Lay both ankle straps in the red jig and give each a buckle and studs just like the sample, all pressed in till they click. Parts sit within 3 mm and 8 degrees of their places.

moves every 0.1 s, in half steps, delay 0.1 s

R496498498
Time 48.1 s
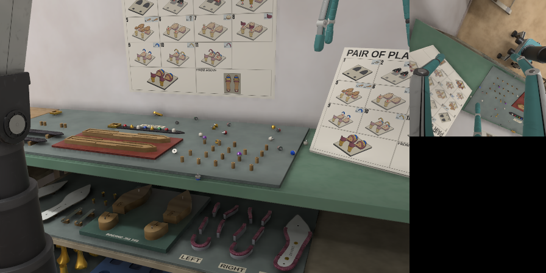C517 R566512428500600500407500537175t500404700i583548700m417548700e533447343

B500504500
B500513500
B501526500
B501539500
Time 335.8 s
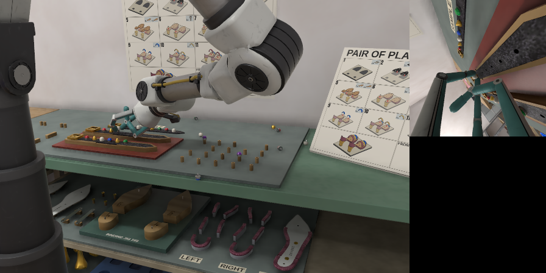C517 R434579526435547559461546420033t500488700i462478623m489506700e523515407

R496502498
hold
R498504499
R498504499
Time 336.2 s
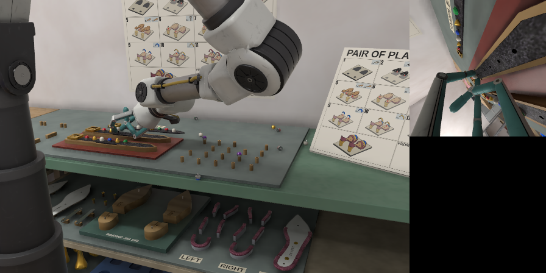C517 R433580526435547559461546420033t500488700i462478623m489506700e522515407

hold
hold
hold
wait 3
R496498498500498500500t500498499m498501499
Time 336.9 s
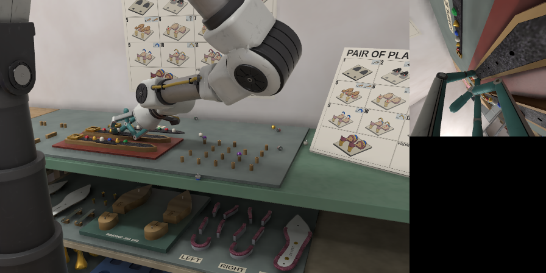C517 R434581526435547559461546420033t500488700i462478623m489506700e522515408

hold
Rt500498499
Rt500496501m496502501
Rt500497501m497502501
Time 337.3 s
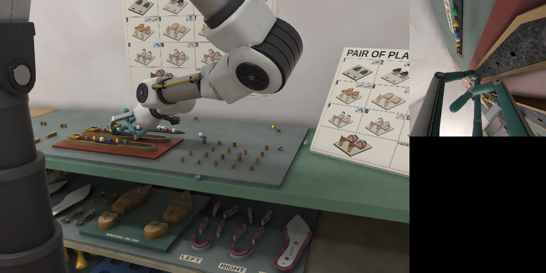C517 R434581526434547559462546420036t500486699i462478623m487507699e523515408

hold
hold
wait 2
R498486499
R499474497498502499500
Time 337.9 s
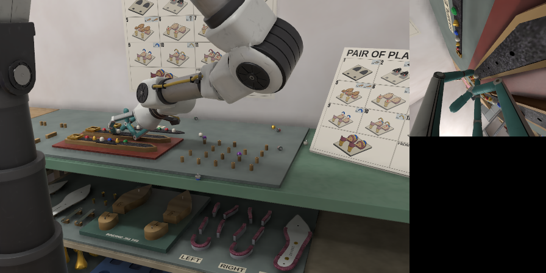C517 R433581526434547559462546420040t500483700i462478623m484509700e523515408

R503470488495506497500
R511476472490512497500
R529480445483524494500
R546484418476536490500
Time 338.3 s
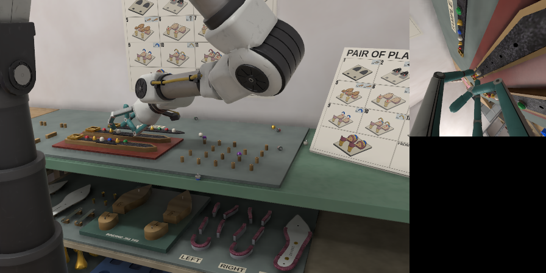C517 R434577525436549559460545420040t500483700i462478623m484509700e523516405

R563488397474546490500e455528345
R573492386474552490500e451516336
R578496380478554491500e446504336
R579496378479554492500e443494339
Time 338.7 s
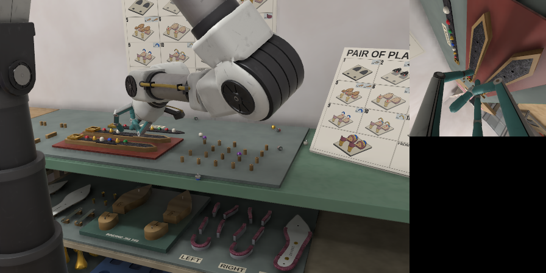C517 R444576511452560564445536425040t500483700i462478623m484509700e517520383

R577500377484554492500e433484341
R575500377486554491500e423476343
R575504377491554491500e409468345
R575506377495554493500e393462346
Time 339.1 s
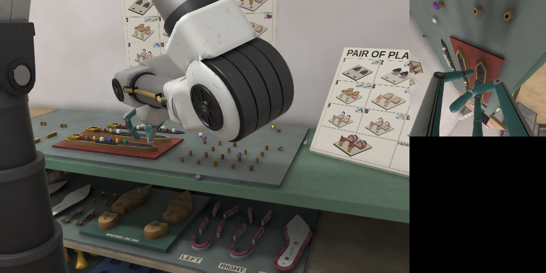C517 R459577492474569568426532440040t500483700i462478623m484509700e507519358

R575508377499556493500
R573510377501556494500
R573512377503556493500
R572514379506556492500
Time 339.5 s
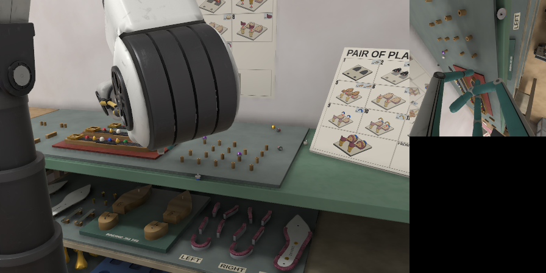C517 R473578473497571571413533464040t500483700i462478623m484509700e490512334

R567516390510552494500e292442419
R558516404512546494500e297452451
R542516427510536494500e338464477
R528514451507524495500e387478494
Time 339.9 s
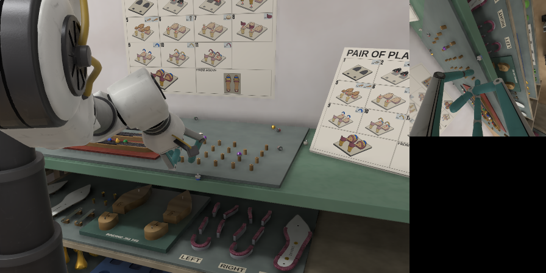C517 R486580455520567571407536491040t500483700i462478623m484509700e460504319

R515508474504514497500e436488500
hold
R503500499
hold
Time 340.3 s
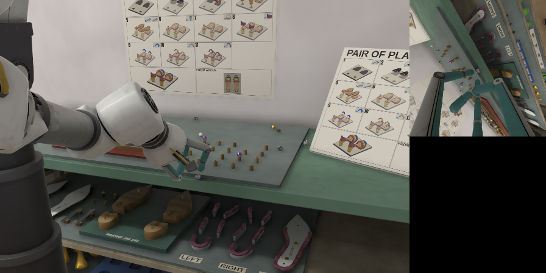C517 R491581448528565571408538502040t500483700i462478623m484509700e445501318

hold
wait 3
R499500506
hold
hold
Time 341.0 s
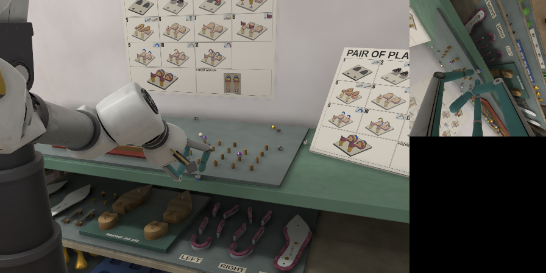C517 R491581448529565571408538503040t500483700i462478623m484509700e445501318

hold
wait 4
R501512507
R504526511
R506532516
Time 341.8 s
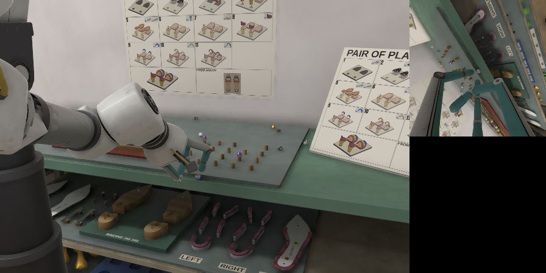C517 R491582449529565571408538503040t500483700i462478623m484509700e445501318

R507528517
R506520516
R503514512
hold
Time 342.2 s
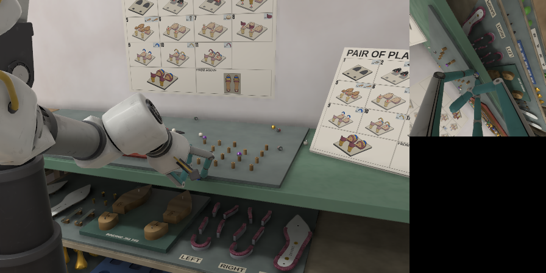C517 R492586451529564571408538503040t500483700i462478623m484509700e446505321

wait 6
R499500502
hold
hold
R499500502
hold
